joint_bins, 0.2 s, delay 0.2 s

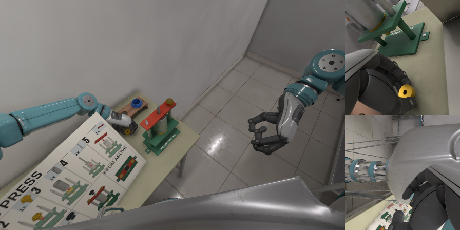R joints 13 81 -19 123 133 -84 -143, 255 -250 253, 19 63 -75, -94 34 5, 13, tips 17 27 106, 17 67 108, 6 43 74. L joints 68 29 -100 63 122 -47 -82, 469 133 16, -1 0 -100, 8 100 0, 20, tips 15 -30 124, 24 -64 125, 6 -65 125. Torso joints 398. Base. Camera 111 -13 623, 56 -10 -82, -18 -98 0

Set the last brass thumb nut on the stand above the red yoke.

128 127 128 127 128 128 128 36 128 128 128 128 128 128 128 128 128 145 129 125 137 133 108 121 13 128 128 128 128 128 128 128 128 128 129 128 128 128
